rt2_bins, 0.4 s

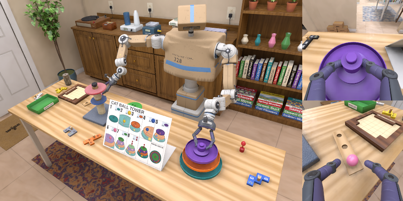R 402 -610 817, 57 -53 -63, -68 -73 0, 53, tips 0 -35 146, 0 35 147. L 643 353 884, 82 10 -57, 12 -99 0, 38, tips 0 26 145, 0 -29 146. Base. Camera 1407 614 1754, -66 -48 -58, -54 84 -8

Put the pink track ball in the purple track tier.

0 139 120 109 128 128 128 170 128 134 128 128 124 128 132 129 145 128 128 128 208 128 128 128 128 128 128 128 128 128
